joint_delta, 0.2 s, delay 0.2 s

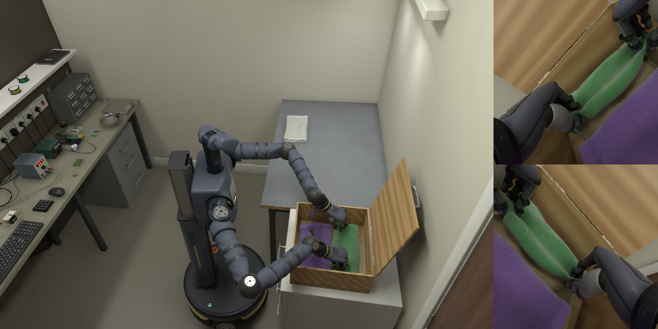R joints 69 67 -73 108 48 -54 45, 597 -322 71, 19 -4 -98, 98 9 19, 3, tips 18 32 124, 21 49 125, 8 51 126, -12 47 122, -28 49 109. L joints 89 3 -97 77 47 -57 63, 632 -130 72, 19 -4 -98, -89 42 -19, 5, tips 18 -33 126, 21 -53 127, 2 -51 127, -13 -48 121, -28 -49 109. Torso joints 590. Base. Camera 288 -1248 1517, -5 74 -67, 100 1 -7

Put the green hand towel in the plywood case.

R513496502489547477474550t496478500i500531500m496527500r499534501l501534500 L504496509487545488470551t497523498i499470498m502470498r500470501l500467501 B500500500
